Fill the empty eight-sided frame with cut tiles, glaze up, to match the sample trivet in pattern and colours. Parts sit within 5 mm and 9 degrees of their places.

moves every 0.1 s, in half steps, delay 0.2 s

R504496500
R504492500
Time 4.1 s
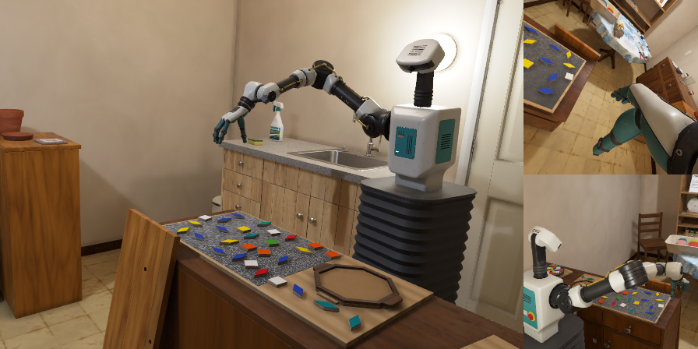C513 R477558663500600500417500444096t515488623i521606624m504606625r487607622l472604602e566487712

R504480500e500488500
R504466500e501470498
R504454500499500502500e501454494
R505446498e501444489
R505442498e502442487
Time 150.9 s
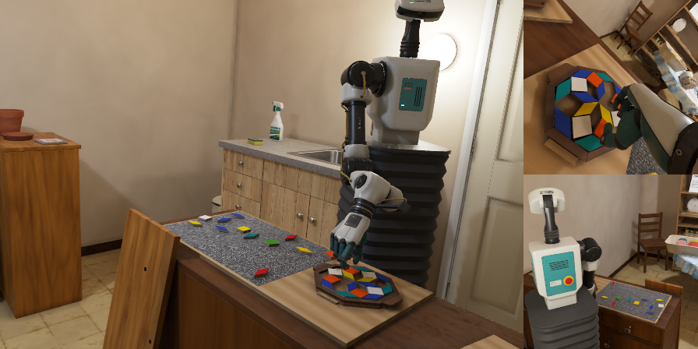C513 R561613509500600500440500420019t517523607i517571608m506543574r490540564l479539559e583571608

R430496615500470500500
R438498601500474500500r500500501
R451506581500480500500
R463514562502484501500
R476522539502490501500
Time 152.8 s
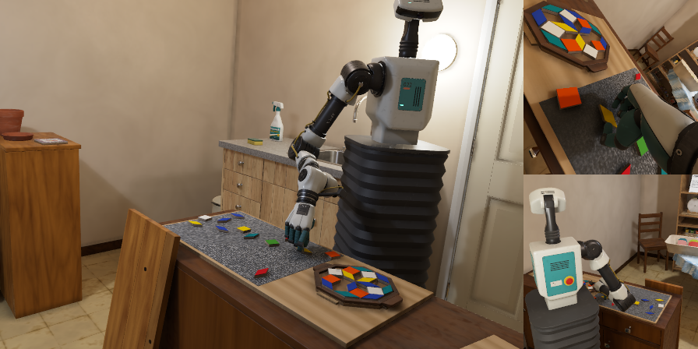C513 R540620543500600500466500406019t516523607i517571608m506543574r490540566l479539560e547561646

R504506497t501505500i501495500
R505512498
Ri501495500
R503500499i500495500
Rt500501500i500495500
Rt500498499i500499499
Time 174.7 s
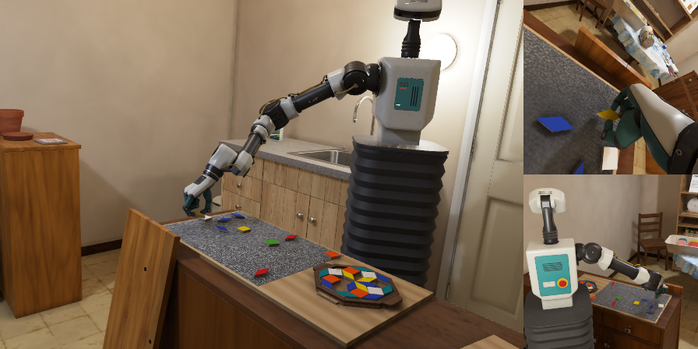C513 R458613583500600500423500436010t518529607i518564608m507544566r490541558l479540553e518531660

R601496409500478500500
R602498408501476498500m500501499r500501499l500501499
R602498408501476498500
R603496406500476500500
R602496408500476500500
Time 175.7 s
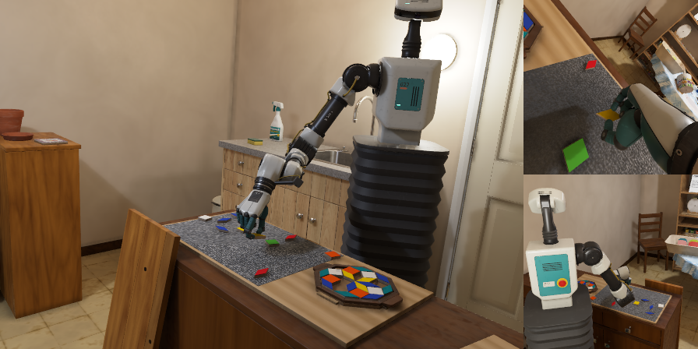C513 R508612536500600500454500411010t518529607i518564608m507545563r490542556l478542551e550564631

R601496409498476499500
R601496409498478499500
R603498410500478500500
R599496413499478502500
R592496418499478502500
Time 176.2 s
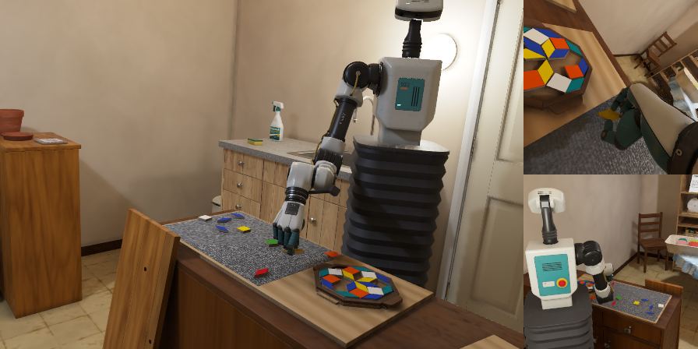C513 R534612512501600500474500404010t518529607i518564608m507545563r490542556l478542551e570566608

R583496427498482499500
R567500442498486499500
R551506456498488499500
R533512474500492500500
R521514486
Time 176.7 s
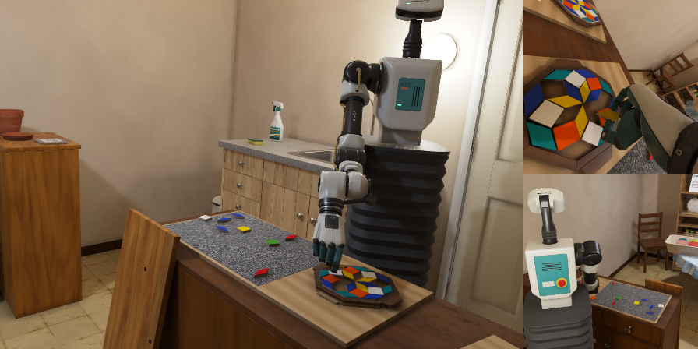C513 R555613493500600500490500400010t518529607i518564608m507545563r490542556l478542551e582559591

R512512495
R504506500
R502500501
hold
hold
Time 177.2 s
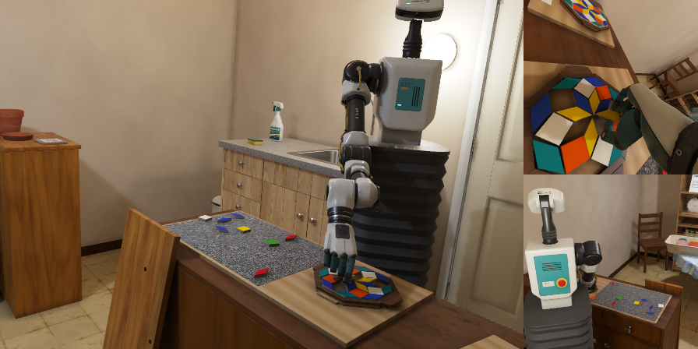C513 R559616490500600500493500400010t518529607i518564608m507545563r490542556l478542551e583557589

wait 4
R501498503
hold
hold
hold
R499498502499494502500
R499502502499490502500
R500504500
R502504501
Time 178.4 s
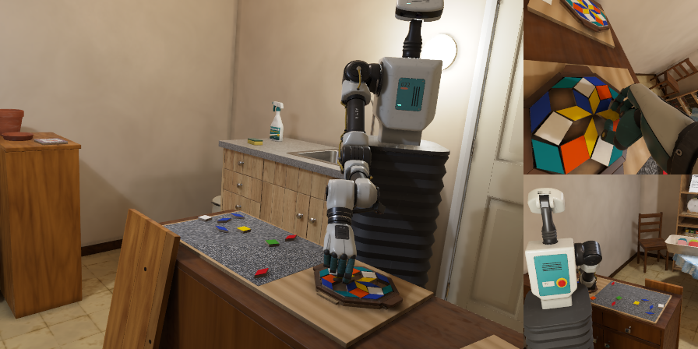C513 R558617490500600500495500400010t518529607i518564608m507545563r490542556l478542551e582557589

hold
hold
R502496501
hold
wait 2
Rt500502499i501496498
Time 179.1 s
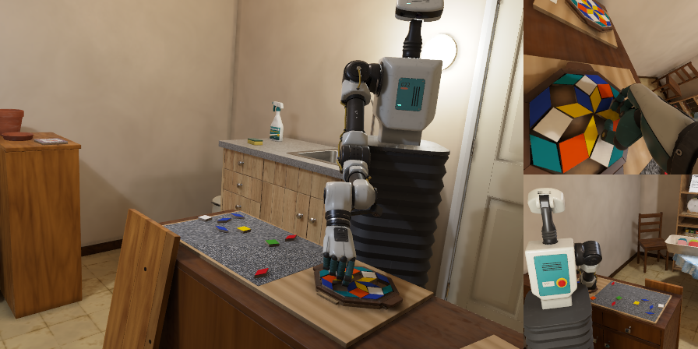C513 R558618490500600500497500400010t518529607i518564608m507545563r490542556l478542551e582557588

R502498501t499500500i500499500
Rt500498500i500502500
Rt499495500i499504500
R501486503t499493499i499507499m500499503r500499502l500499501
R500478504t499496500m500499507r500497503l501498505
R498472508t500499500m500498507r500499506l500499503
R489474517500504500500m500500506r500500504l501498503
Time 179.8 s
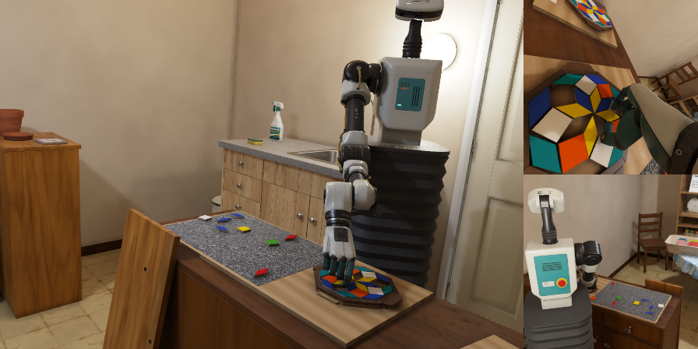C513 R558617490500600500497500400019t517523606i517569608m507544565r490541557l478541552e582557589

R468480538500512500500i500499500m500500505r500499503l501498503
R446490560500520500500i500499500r500500502
R426496582500528500500r500500502l500500502
R412496597500534500500r500500502
R406496603500536500500r500500502l500500501
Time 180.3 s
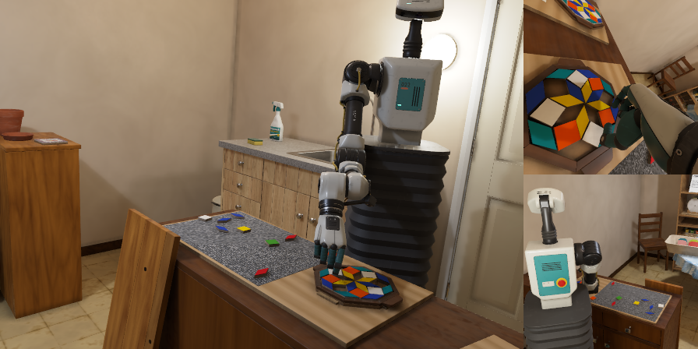C513 R550613499500600499487499401019t517523606i517571608m507543574r490540563l479538557e577564600

R405498605500536500500l500500502
R406498603502536501500
R405498605502536501500
R406496603500536500500
R406498603500536500500
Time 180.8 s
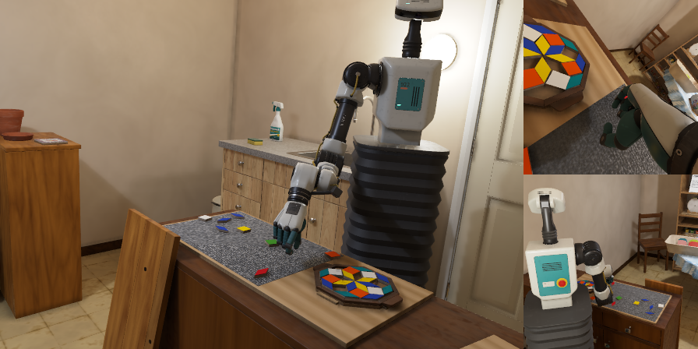C513 R525613526500600499455499410019t517523606i517571608m507543574r490540566l479539560e561568625

R406496603500536500500
R406496603500536500500
R406498603500536500500
R407498601502536501500
R414496591502532501500
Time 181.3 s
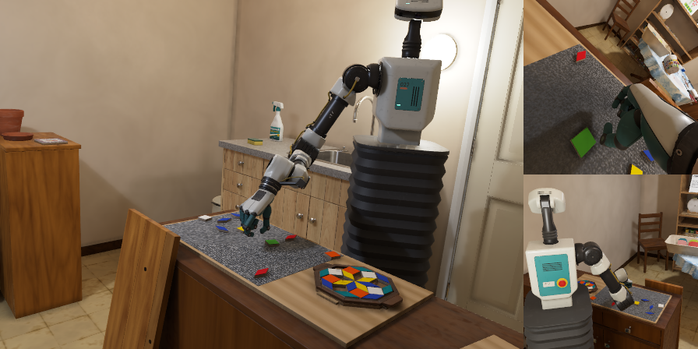C513 R500613553500600499429499430019t517523606i517571608m507543574r490540566l479539560e540557650

R423498582500530500500
R437506569500526500500
R452514552500520500500
R471522532502512501500
R485526517502506501500
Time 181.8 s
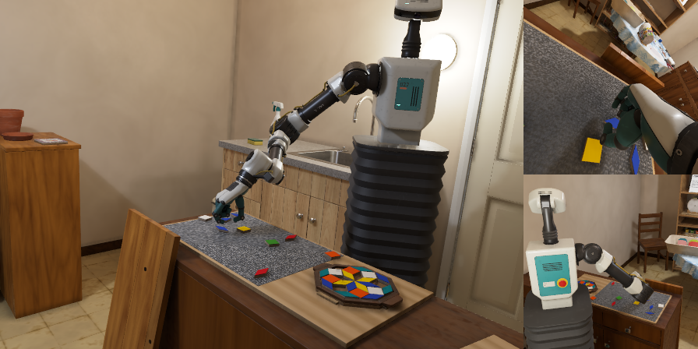C513 R479614575500600499413499451019t517523606i517571608m507543574r490540566l479539560e527542661

R495522506
R499514502
hold
hold
hold
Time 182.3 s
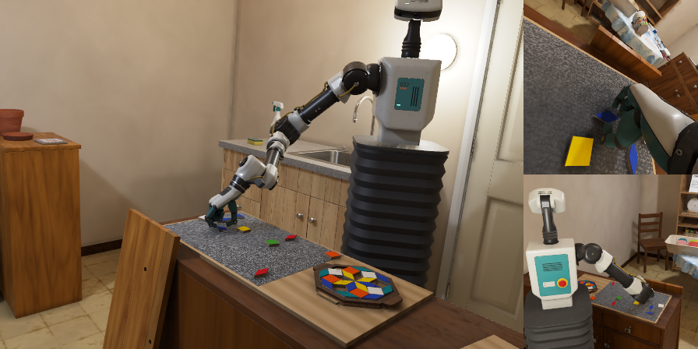C513 R476620579500600500411500454019t517523606i517571608m507543574r490540566l479539560e530545661

R503498499
hold
R504498497
R502498496
hold
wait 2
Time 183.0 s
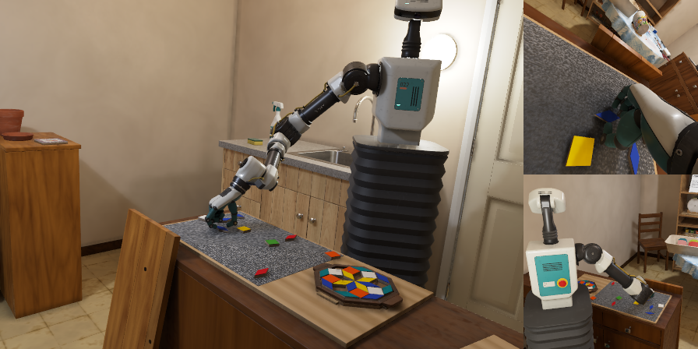C513 R476620579500600500411500454019t517523606i517571608m507543574r490540566l479539560e530546660

R503504499t501505500i501495500
R504512500500502500500
Ri501495500
Rt500502500i500495500
Ri500495500
Rt500498499i500499499
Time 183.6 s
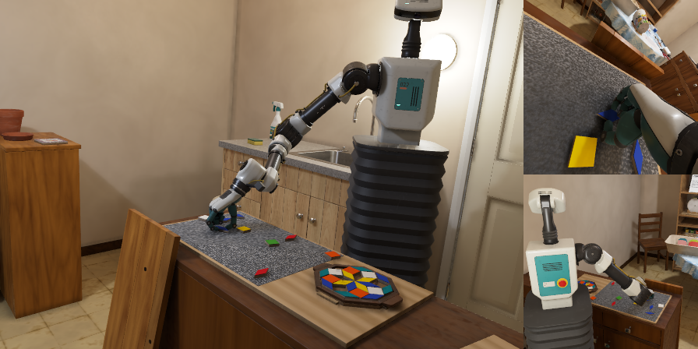C513 R476622579500600500411500455012t518528607i518565608m507543574r490540566l479539560e532548660

Rt500501498i501498498m500500499r500500499l500501499
Rt500504498i501496498m500500497r500500497l501500497
Rt500505498l501500497
R503494499t500506499i500494498m500500497r500500497l501500497
R503482499i501493498m500500497r500500497l501500497
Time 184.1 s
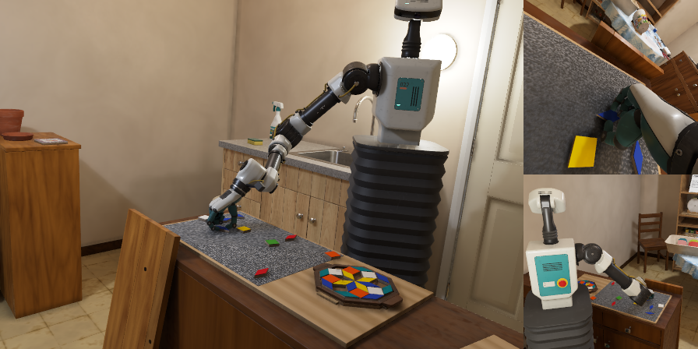C513 R476622579500600500411500455010t517528606i518563607m507543572r491540564l479539558e532548660

R503468499i501493497m500500497
R505454494500498500500m500500497r500500497l500500498
R516450486500494500500
R540464469500486500500m500500497r499501497l500501498
R567484451500478500500
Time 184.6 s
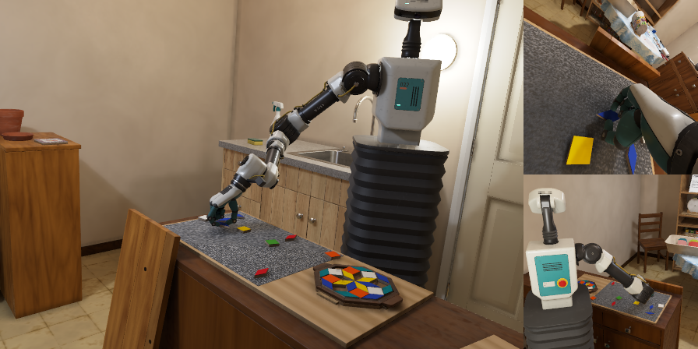C513 R477616578500600500411500454010t517529607i518563608m507544567r491540559l479539554e527541662

R591494429500470500500m500500497
R606496417502462501500m500501498r500501499l500501499
R613496409500460500500
R615498408500460500500
R614498409500460500500m500501499r500502499l500501499
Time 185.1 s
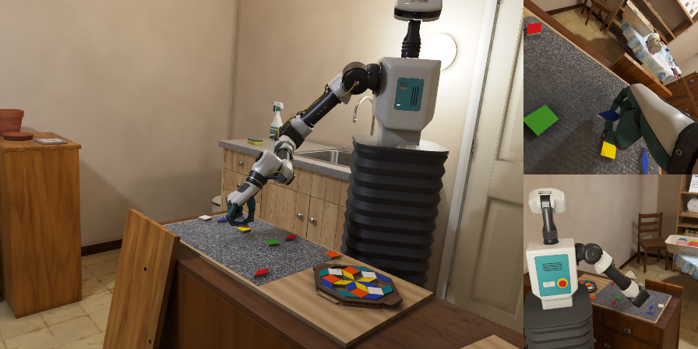C513 R497612562499600500425499434010t517529607i518563608m507544563r490541557l479541552e540556654

R614498409500460500500
R613498411500460500500
R613498411500460500500
R613496411500460500500
R613496413500460500500
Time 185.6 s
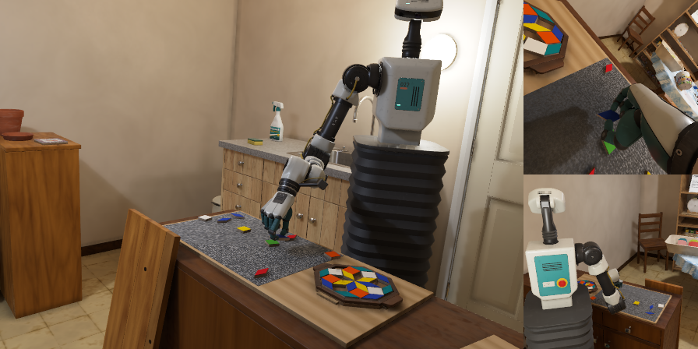C513 R527613538500600500453500412011t517529607i518563608m507545562r490543556l478542551e565570634

R604498420500462500500
R591498429498468499500
R576502442498474499500
R557508457500480500500
R538512472500486500500
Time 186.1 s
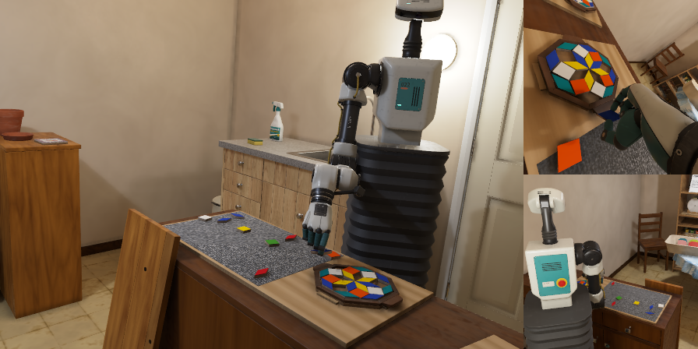C513 R553613517500600500484500401011t517529607i518563608m507545562r490543556l478542551e583570615

R523514485498492499500
R512512495
R504506500
R502500501500500500500
R502498501
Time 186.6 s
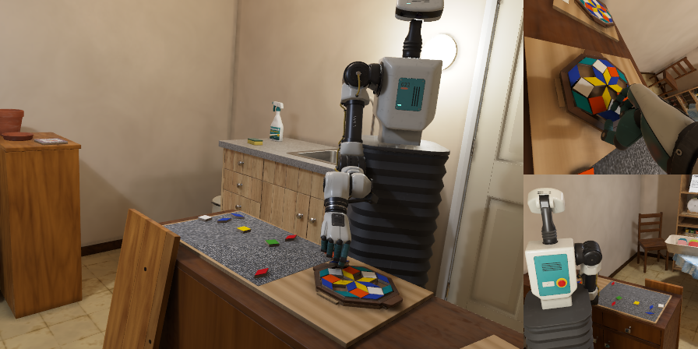C513 R560617511500600500493500400011t517529607i518563608m507545562r490543556l478542551e586569611

hold
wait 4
R501496503
hold
hold
R502496501
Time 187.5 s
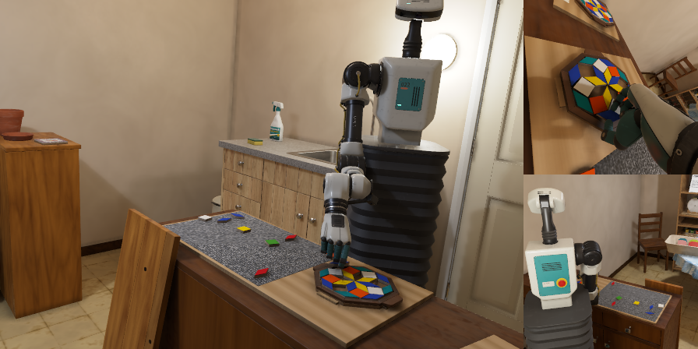C513 R560617511500600500493500400011t517529607i518563608m507545562r490543556l478542551e586569611

hold
hold
R504500502
R504502502500502500500
R504502502
R502502501
R502500501
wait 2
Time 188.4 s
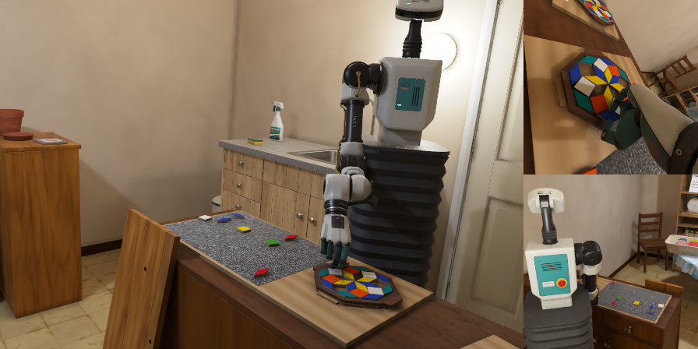C513 R560618512500600500492500400011t517529607i518563608m507545562r490543556l478542551e586569611

R502498501t500503499i501496499
Rt500499500i500499500
Rt500498500i500502500
Rt499496500i499504500
R502488501t499494499i499508499m500499503r500499502l500499501
R501478503t499496499i499506499m500499506r500497503l501497503
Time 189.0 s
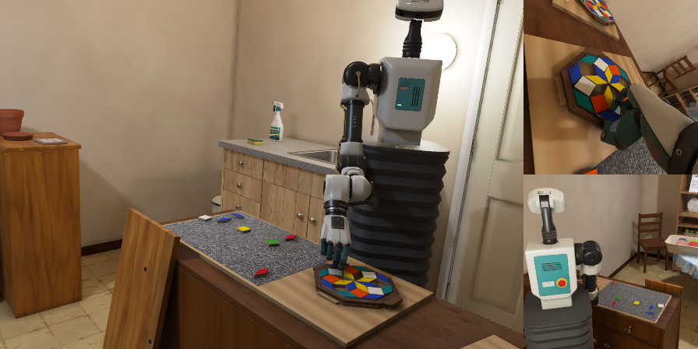C513 R560618512500600500492500400014t517527607i517565608m507545562r490543556l478542551e586569611

R496474507500504500500t500498500r500498506l501498505
R489476517500510500500m500500506r500499504l500499503
R468482538500522500500i500499500m500500506l500500502
R446490560500536500500t500501500m499499505r500500502l500500502
R425496583500552500500
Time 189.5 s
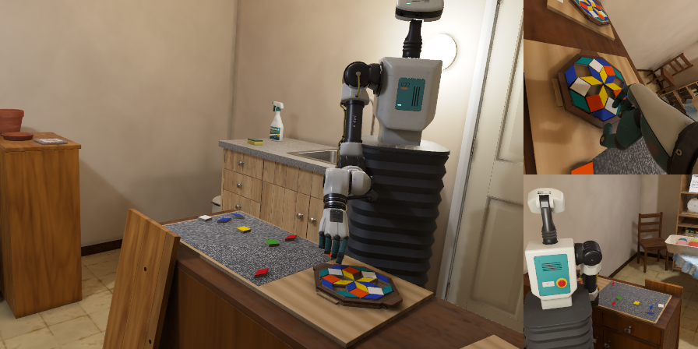C513 R557613515500600500484500401020t517522607i517571607m507544571r490540561l478539555e585570615

R413498598500562500500m500500501r500500502l500500502
R405498605502566501500r500500502l500500502
R404496604502566501500r500500502
R404498604500566500500r500500502l501500502
R405498605500566500500
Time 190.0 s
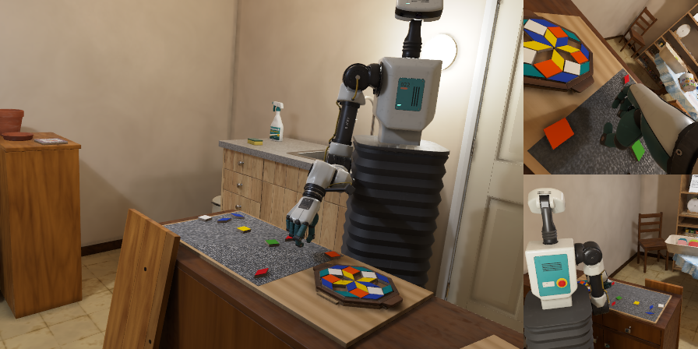C513 R534613540500600500436500423019t517523607i517570607m506544574r490540565l478539559e574572635

R403498606502568501500
R404498604502568501500
R403498606502568501500
R403498606502568501500
R402496603502568501500
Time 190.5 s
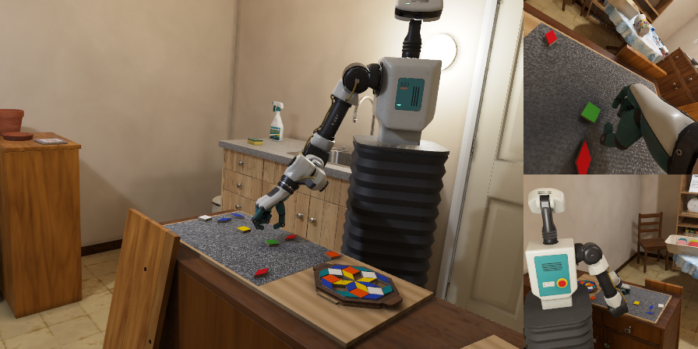C513 R509613568500600499404500473019t517524607i517570607m506544574r490540566l479539560e554564653

R405496602502566501500
R413496595502562501500
R419498587502556501500
R435506568502544501500
R452514552503534499500
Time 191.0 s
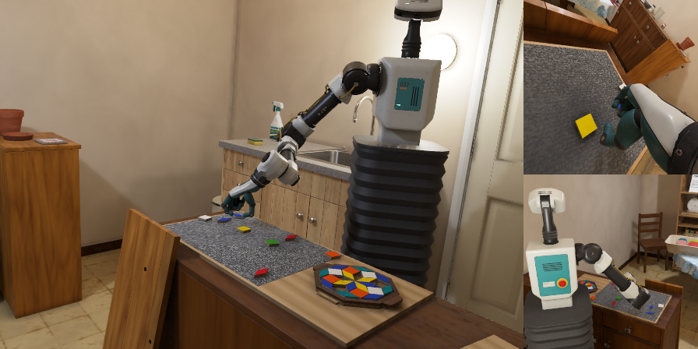C513 R485613593500600499404500529019t517524607i517570607m506544574r490540566l479539560e532547663

R471522532501524498500
R484524519500514500500
R494522508
R499514502
hold
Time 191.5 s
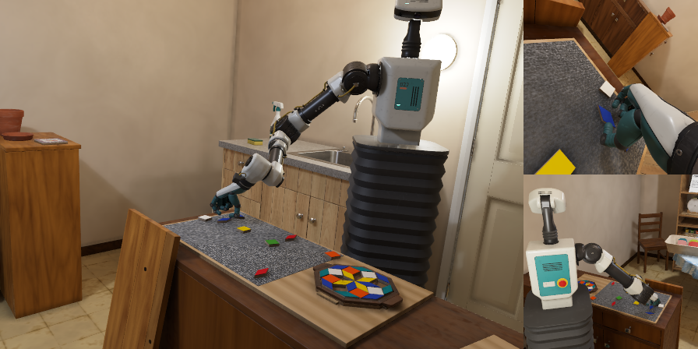C513 R477619602500600499412500547019t517524607i517570607m506544574r490540566l479539560e530545662

hold
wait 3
R502498496
hold
hold
hold
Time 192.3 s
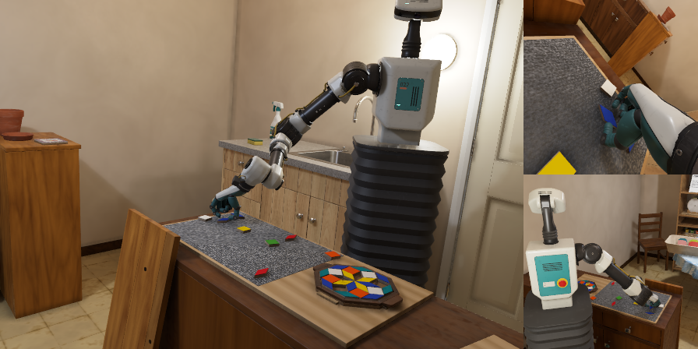C513 R477620602500600499411500546019t517524607i517570607m506544574r490540566l479539560e532547661

R503504499t501505500i501495500
R503512499
R503510499i501495500
Ri500495501
R501496498i500495500
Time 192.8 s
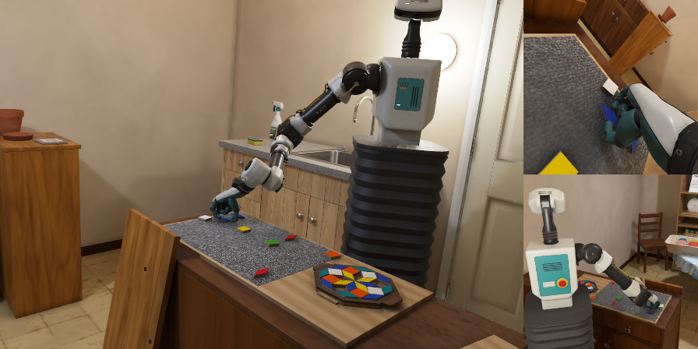C513 R477622602500600500411500546012t517528607i518566607m506544574r490540566l479539560e533549661

Rt500498499i500499499
Rt500501498i501498498m500500498r500500498l500500498
Rt500505498i501496498m500500497r500500497l500500497
Rm500500497
R503494499t501506499i501494498m500500497r500500497l501500497
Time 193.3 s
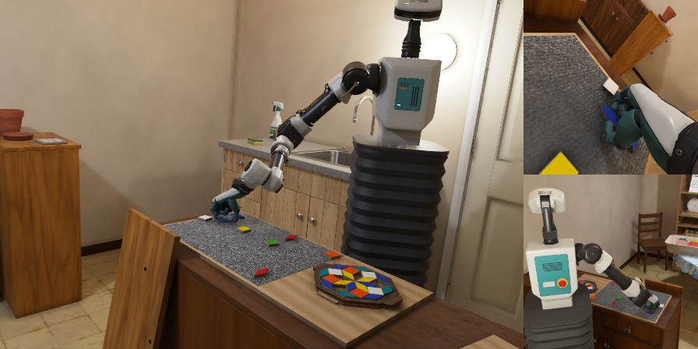C513 R477622602500600500411500546011t517528606i518563607m506544572r490540564l479539558e533548661

R503482499i501493497m500500497r500500497
R503466499t500506498m500500497l501501498
R505454494502498501500m500500497r499500497l500500498
R512450484502492501500m500500497l500500498
R531464460500480500500
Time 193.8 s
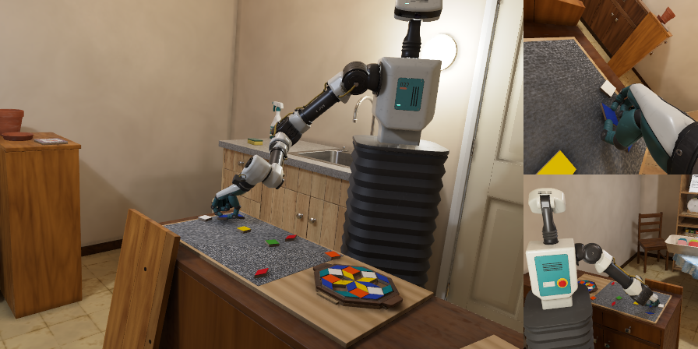C513 R477617602500600500411500546010t518529607i518563608m507544567r490540560l479540555e529544663

R552482436500466500500m500500497r500501498l500501498
R570494412500454500500
R582498398500446500500
R586498391500442500500m500501499r500501499l500501499
R587498387500440500500
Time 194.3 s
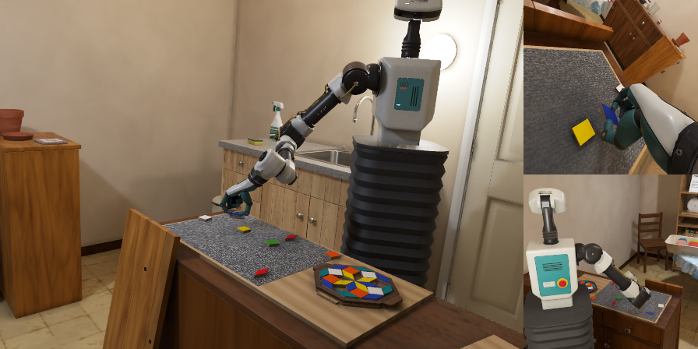C513 R491612584500600500401500515010t518529607i518563608m507544564r490541557l479540552e539554658

R587498389500440500500
R589500388500438500500r500501499
R588500390500438500500
R588498390498440499500
R588498390498440499500
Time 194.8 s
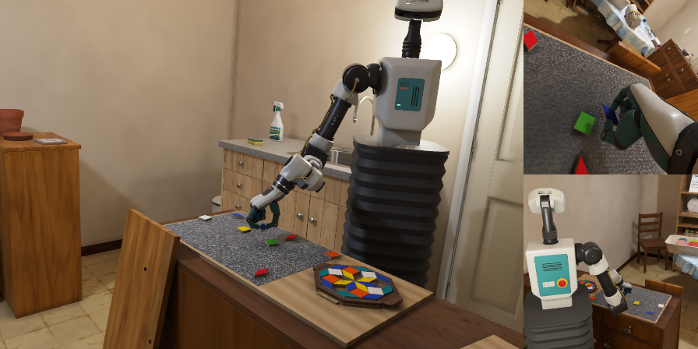C513 R513612555500600501408500462010t518529607i518563608m507545563r490542556l478541551e561569641

R587498392500440500500
R588498390500440500500
R586498391498440499500
R587498392498440499500
R586498395498440499500
